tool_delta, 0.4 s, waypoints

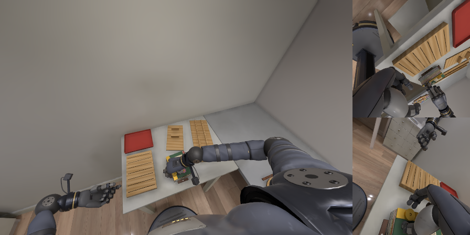R -13 700 213, 0 100 0, -100 0 -8, 37, tips 15 21 124, 23 72 125, 6 72 126, -10 40 66, -21 40 59. L -284 620 137, 93 -17 31, -16 -99 -6, 19, tips 15 -23 124, 15 -71 125, 7 -43 74, -10 -40 66, -21 -39 59. Base. Camera 772, 0 74 68, 100 0 0

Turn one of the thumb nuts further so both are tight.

R500500488500500498498t500502500i500500500m500501500r500500500l500500500 L500500500500500500499t500500500i500500500m500500500r500500500l500500500 B500500500
